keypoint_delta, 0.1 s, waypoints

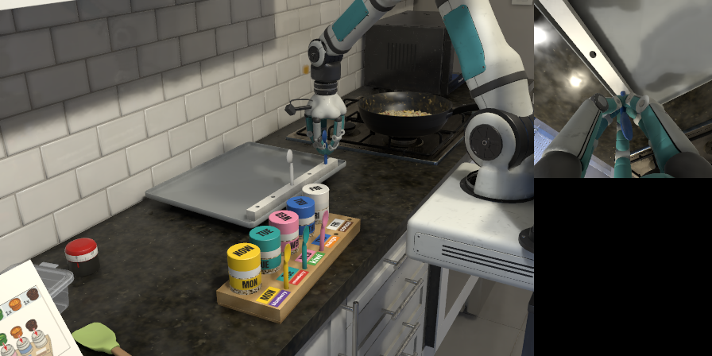R 134 522 1444, 0 100 0, 55 0 84, 4, tips 0 -9 147, 9 -3 148, 6 8 147, -7 8 147, -9 -3 148. Base. Camera 616, -2 38 92, 100 4 0

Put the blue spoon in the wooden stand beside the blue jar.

R500493500503500505498500497t500508495i485504490m491489491r508490493l515505490 B501500500
